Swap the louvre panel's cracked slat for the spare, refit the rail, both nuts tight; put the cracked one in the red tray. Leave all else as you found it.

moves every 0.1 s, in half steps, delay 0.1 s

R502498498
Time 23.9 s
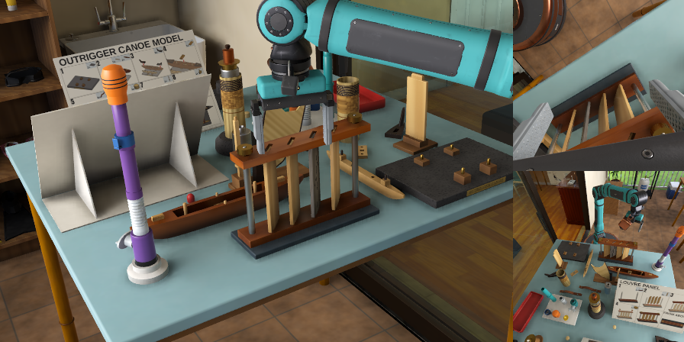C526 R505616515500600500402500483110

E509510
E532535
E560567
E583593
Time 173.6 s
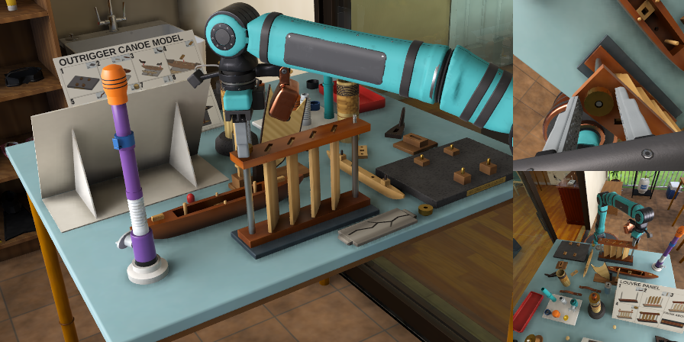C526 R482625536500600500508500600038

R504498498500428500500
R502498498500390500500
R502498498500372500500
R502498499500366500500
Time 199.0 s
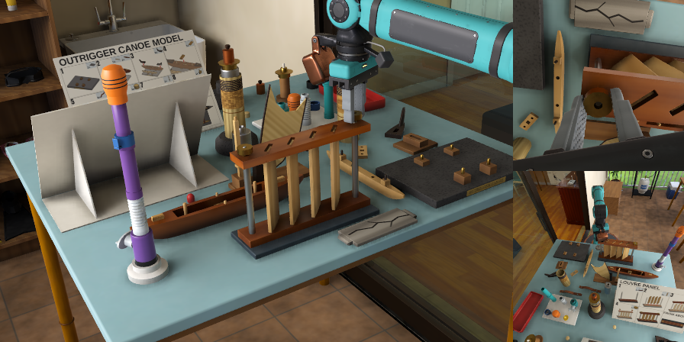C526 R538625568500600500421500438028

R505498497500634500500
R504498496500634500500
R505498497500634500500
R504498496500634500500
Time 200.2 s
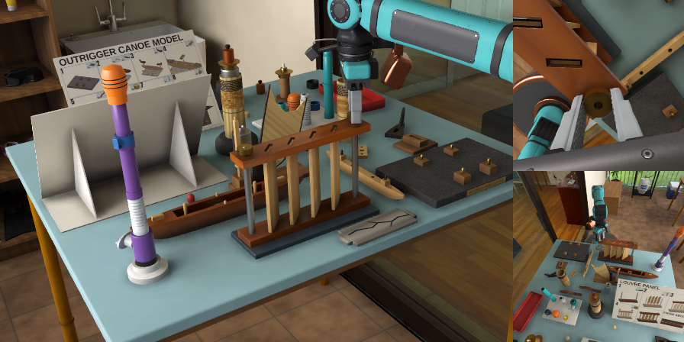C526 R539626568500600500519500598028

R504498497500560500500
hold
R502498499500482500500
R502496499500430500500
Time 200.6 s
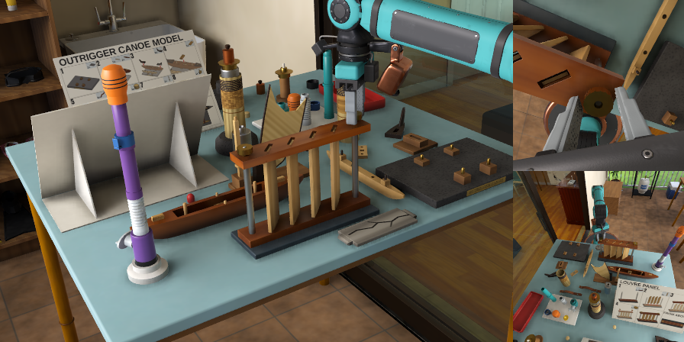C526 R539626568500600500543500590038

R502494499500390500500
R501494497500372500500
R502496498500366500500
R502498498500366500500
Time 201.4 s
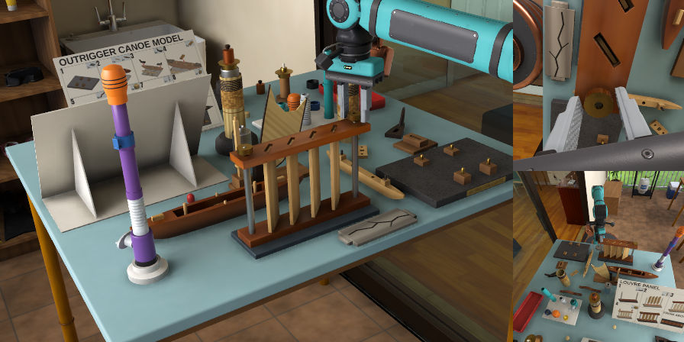C526 R539625568500600500416500554038

R502496499500366500500
R502498499500366500500
R502498498500366500500
R504498499500366500500
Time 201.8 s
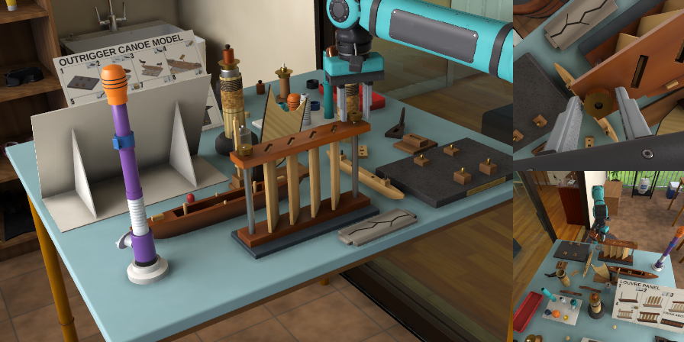C526 R539625568500600500406500466038

R503496497500366500500
R504496498500366500500
R503496497501368501500
R502498499501368502500
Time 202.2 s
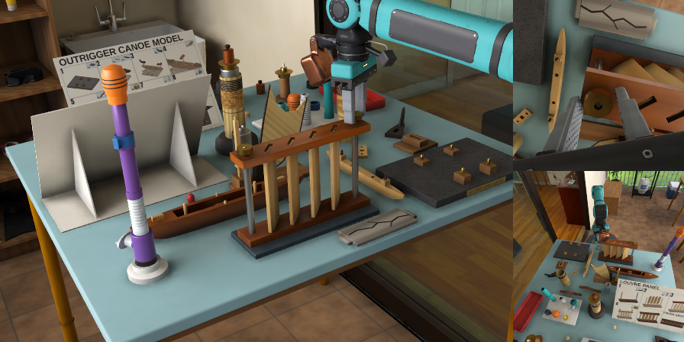C526 R539625568500600500460500408038

R502498499500366500500
R502498500500366500500
R502498498498366500500
R504498499500366500500
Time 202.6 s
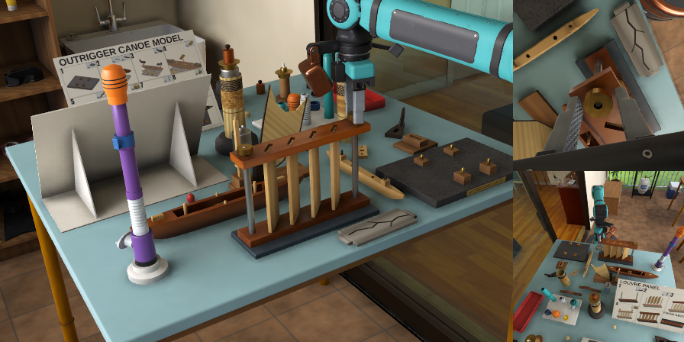C526 R539625568500600501530501405038

R503498497500366500500
R504498498500366500500
R503496497500366500500
R502496499500366500500
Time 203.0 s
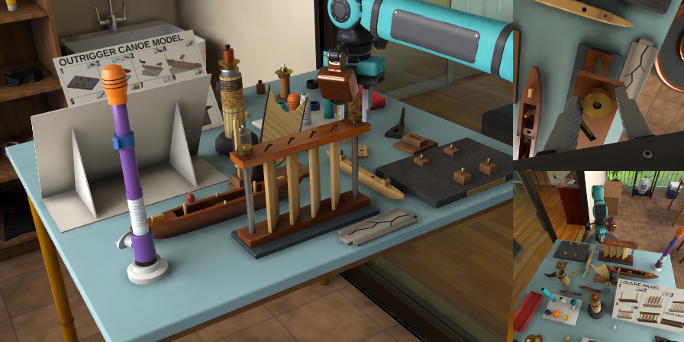C526 R539625568499600500594501466038

R502498499500374500500
R502498498500398498500
R502498498500426498462
R502496498500460498500
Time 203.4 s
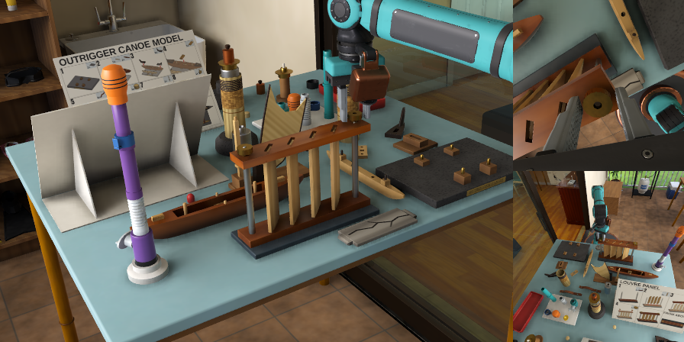C526 R539625568500600500597500526036

R503496499500482500500
hold
hold
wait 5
R503496499502546501500
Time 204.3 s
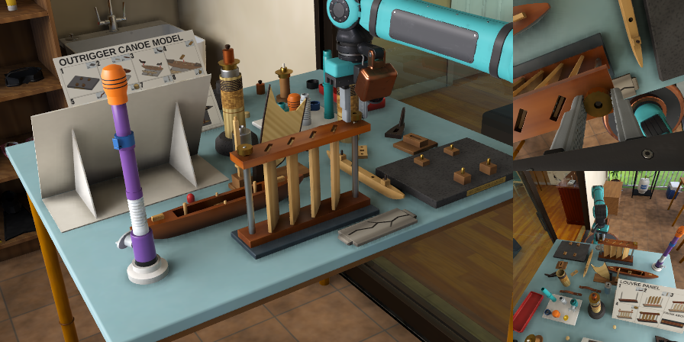C526 R539625568500600500593500538028

R503496499502592501500
R503496499500624500500
R502496498500632500500
R504496500500632500500
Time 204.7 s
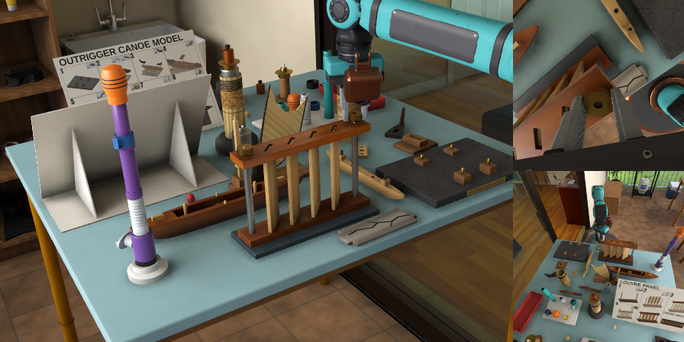C526 R538625568500600500599500486028

R504496499500634500500
R504496498500634500500
R504496499500634500500
R504496498500634500500
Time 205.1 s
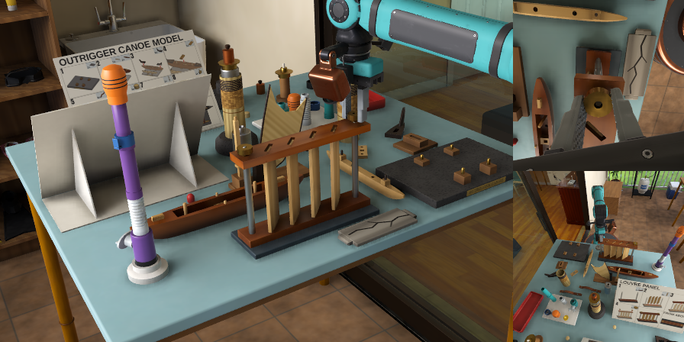C526 R538625568500600500558500418028

R505496498500634500500
R505496497500634500500
R504496498500634500500
R506496497500634500500
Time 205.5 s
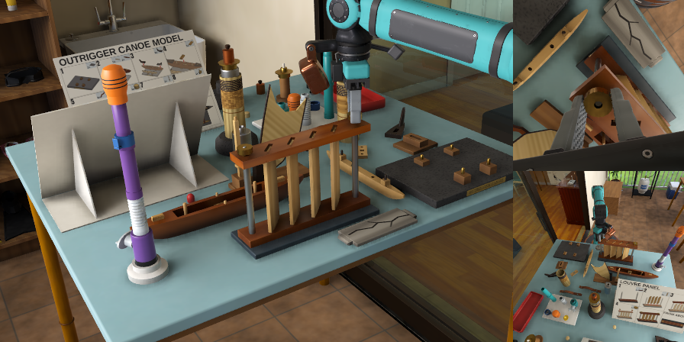C526 R538625568500600500480500402028

R505496496500634500500
R505496497500634500500
R505496496500634500500
R505496496500634500500
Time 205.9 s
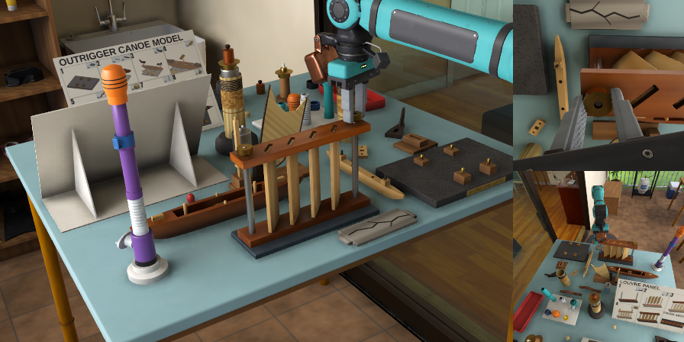C526 R538625568500600500421500439028

R504496495500634500500
R503496497500634500500
R504496496500634500500
R503496495500634500500
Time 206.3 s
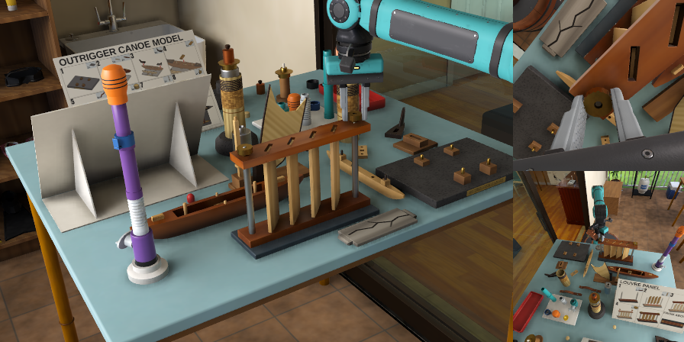C526 R539625568500600500403500525028

R503496497500634500500
R502496496500634500500
R503496497500634500500
R502496497500632500500
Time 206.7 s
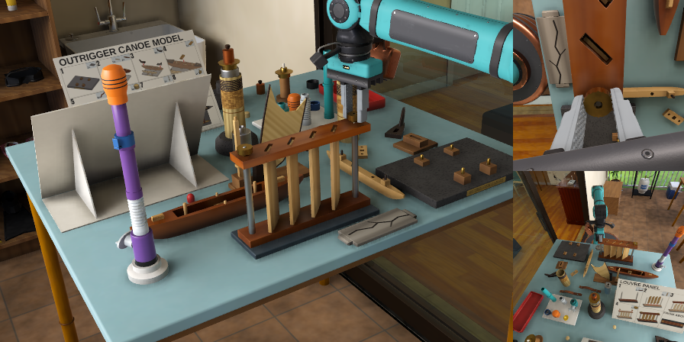C526 R539626568500600500443500582028

R502496496499632502500
R502496498500618502500
R502496498500594502510
R502496498500560500500
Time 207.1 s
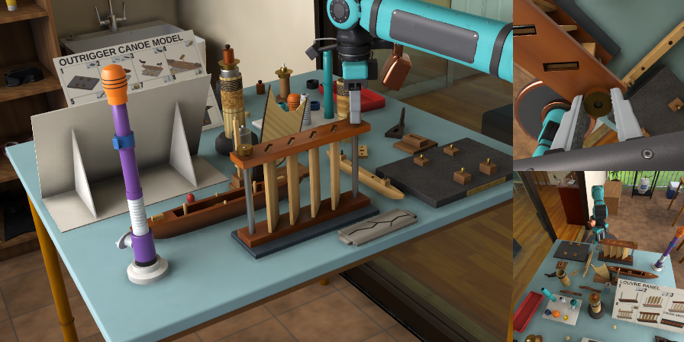C526 R539626568500600500526500597029

R501496497500530500500
R502498499500482500500
R502498499500430500500
R504498498500390500500
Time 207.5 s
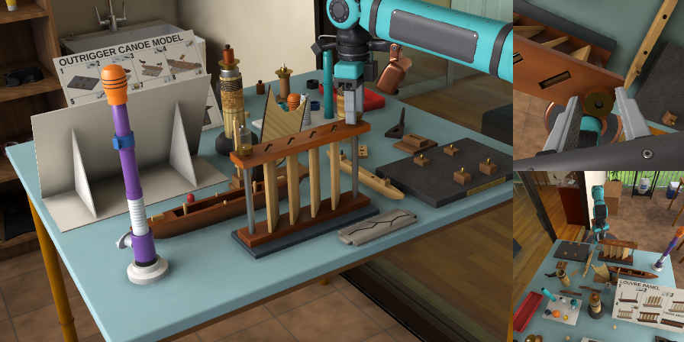C526 R539625568500600500536500593038

R503498497500372500500
R504496498500366500500
R502496498500366500500
R502496499502366501500
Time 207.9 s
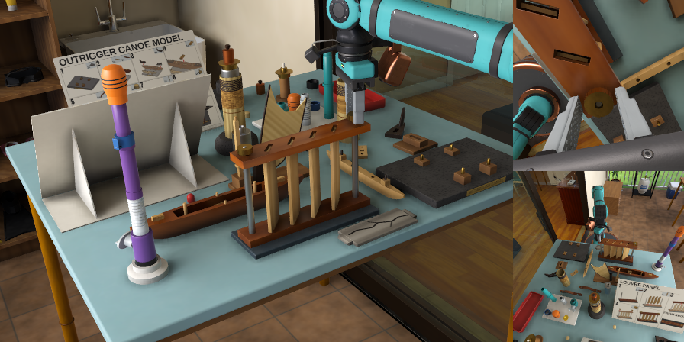C526 R539625568500600500462500592038

R503498499502366501500
R503498497502366501500
R503498498500366500500
R502498499500366500500
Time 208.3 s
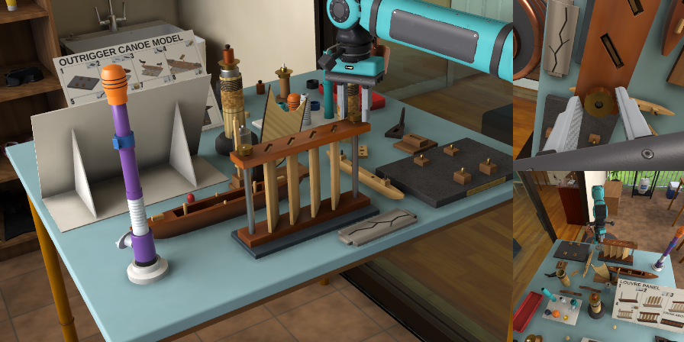C526 R539625568500600500411500545038

R502498499500366500500
R502496498500366500500
R503496496500366500500
R503496497500366500500
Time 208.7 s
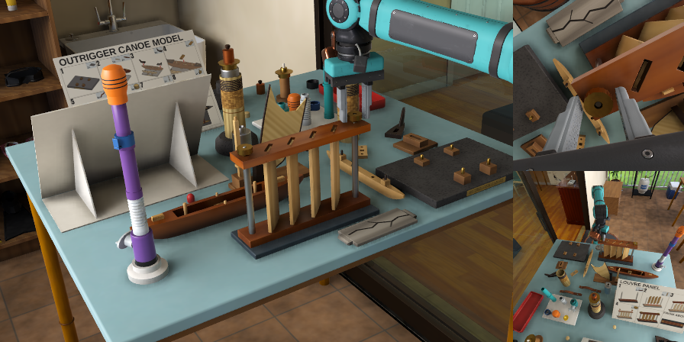C526 R539625568500600500406500466038

R504498498500366500500
R503498500500368500500
R502498499498368501500
R502498499498366501500
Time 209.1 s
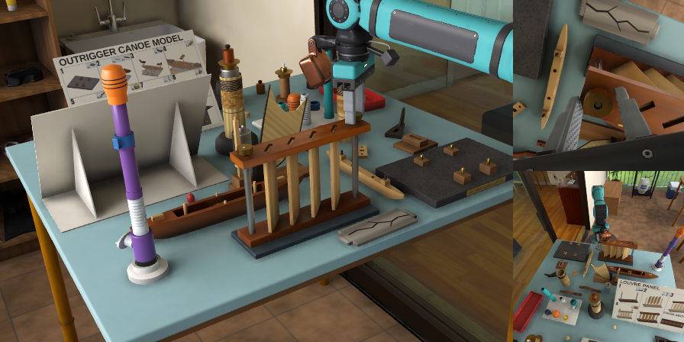C526 R539625568500600500470501405038

R504498499500366500500
R504496498500366500500
R503496496500366500500
R503498499500366500500
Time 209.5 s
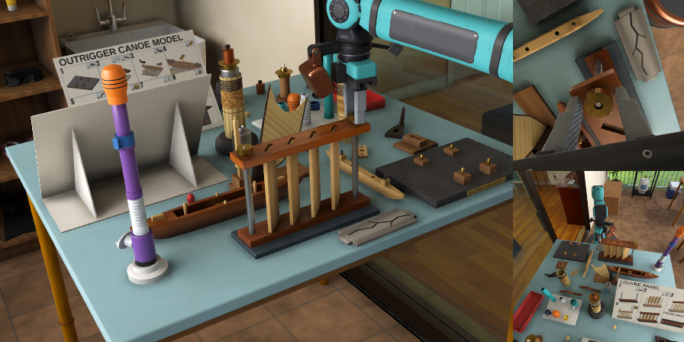C526 R539625568500600500548500413038

R501498498500366500500
R503498497500366500500
R503496498500366500500
R504498499500374500500
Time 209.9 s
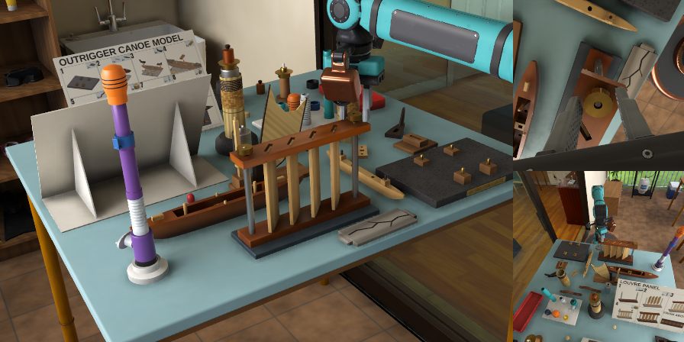C526 R539625568500600500594500466038

R502498500500398500500
R502498498500426498461
R502496498500460498500
R503496497500482500500
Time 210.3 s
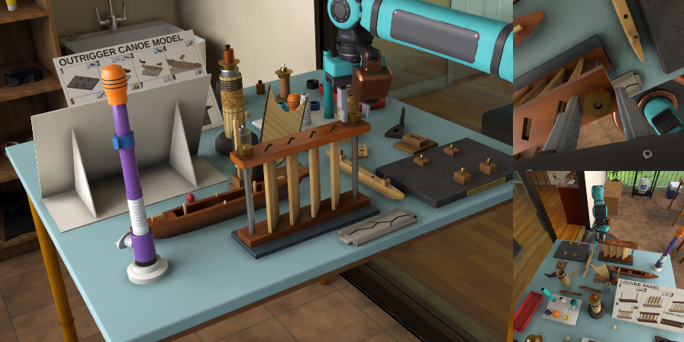C526 R539625568500600500594500534029

R503496497500496500500
hold
hold
R503496497500546500500
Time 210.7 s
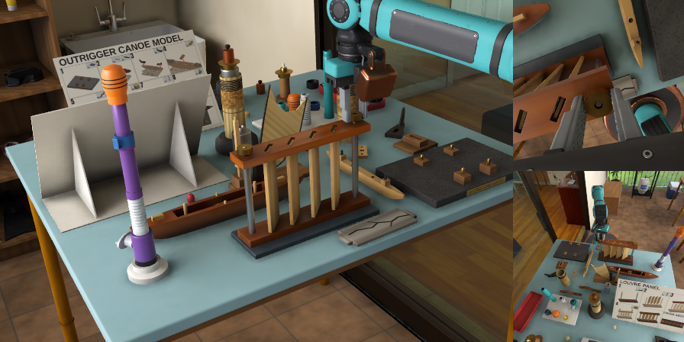C526 R539625568500600500593500538029

R503496497500590500500
R503496499500624500500
R502496498500634500500
R504498498500636500500
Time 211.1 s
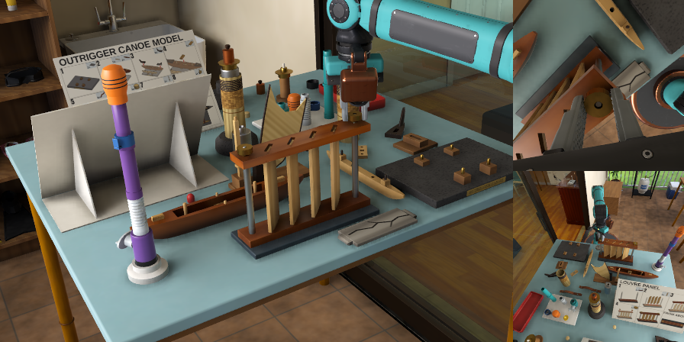C526 R539625568500600500597500476029

R503498497500634500500
R504498498500634500500
R503498498500634500500
R504498498500634500500
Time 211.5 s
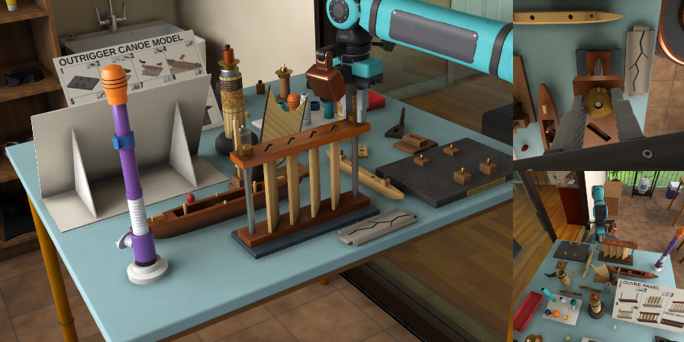C526 R539626568500600500549500413029

R504498498500634500500
R503498497500634500500
R504498498500634500500
R504498498500634500500
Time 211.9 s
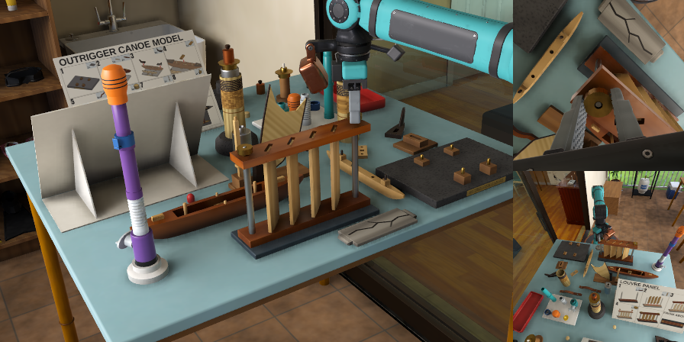C526 R538626568500600500480500402029

R503498497500634500500
R504498498501634502500
R503498497501634502500
R504498498500634500500
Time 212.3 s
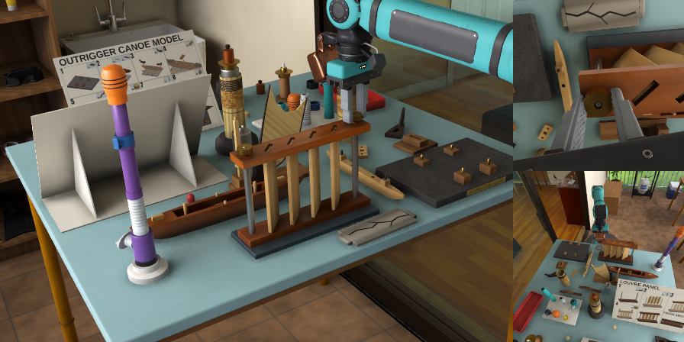C526 R539626568500600500410500456029

R504498497500634500500
R503498497500634500500
R504498498500634500500
R504498497500634500500
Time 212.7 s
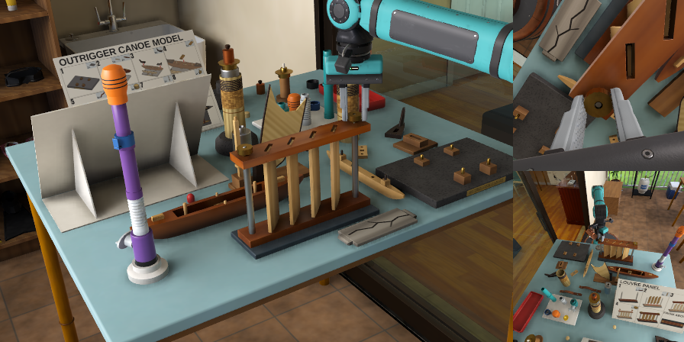C526 R539626568500600500403500525029

R503498497500634500500
R503498498500634500500
R503498497500632500500
R504498498500632500500
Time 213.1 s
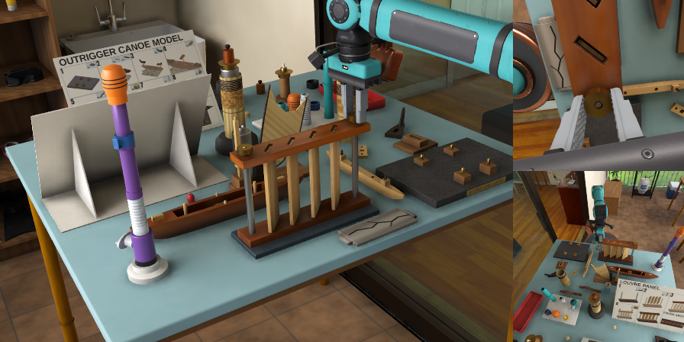C526 R539626568500600500452500588029

R503498497500634500500
R502498498500618500500
R502498498500594502510
R504498497500560502500
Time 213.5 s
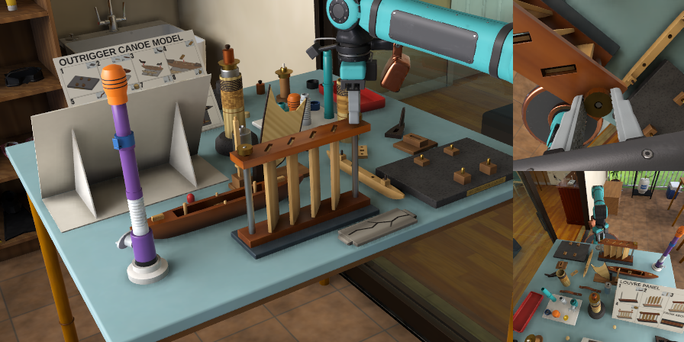C526 R539626568500600500532500595039

R503496497500530500500
R504496498500482500500
R502498499500430500500
R502498499500390500500
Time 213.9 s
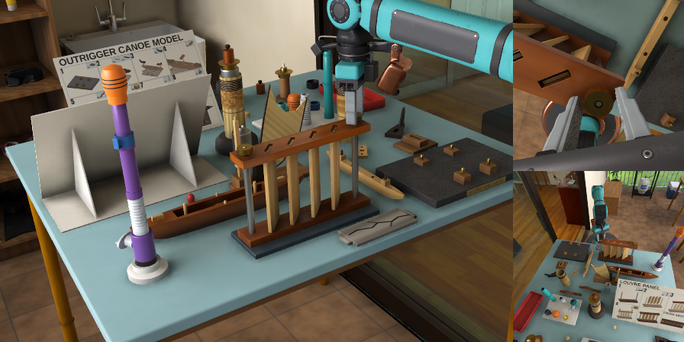C526 R539626568500600500536500593039

R501498497500372500500
R502498498500366500500
R502496498502366500500
R502496499502366501500
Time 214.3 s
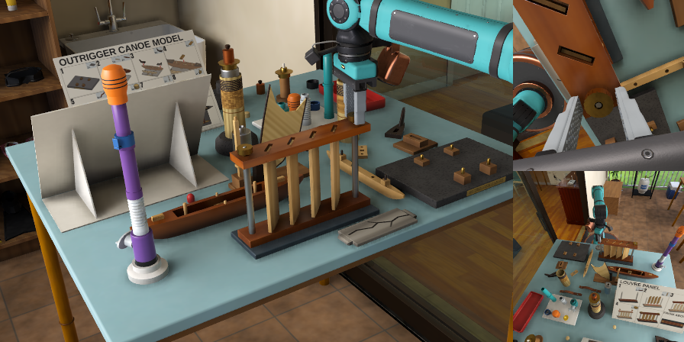C526 R539626568500600500462500592039

R504496497502366501500
R504498498500366500500
R503498498500366500500
R502498499500366500500
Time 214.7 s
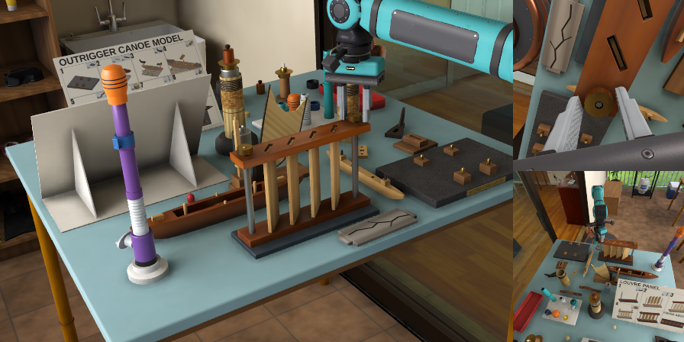C526 R539626568500600500403500526039

R501498498500366500500
R504496498500366500500
R502496498500366500500
R503496499501366503500
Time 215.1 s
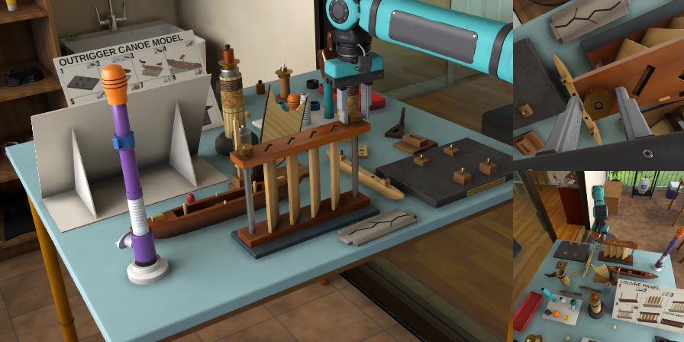C526 R539626568501600500415500448039

R503498499501366503500
R504498498500366500500
R503498498500366500500
R501498497500368500500
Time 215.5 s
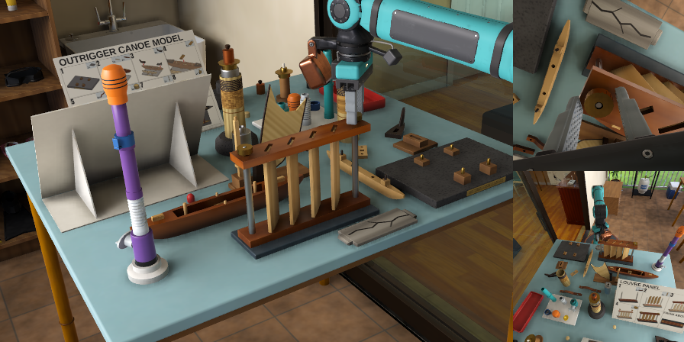C526 R539626568500600500480500402039

R502498498500368500500
R504496498500366500500
R502498498500366500500
R503498499500366500500
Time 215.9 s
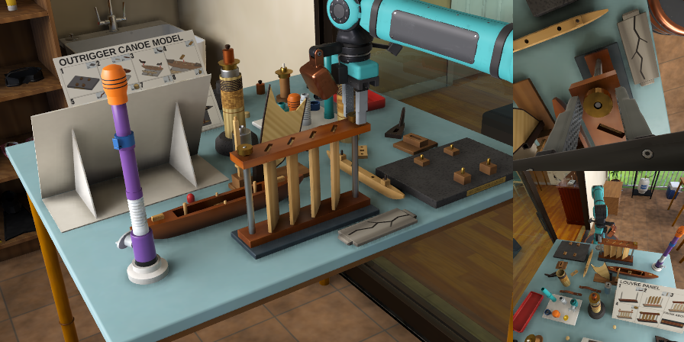C526 R539626568500600500549500413039

R501498498500366500500
R503496497500366500500
R503496498500366500500
R504498499500374500500
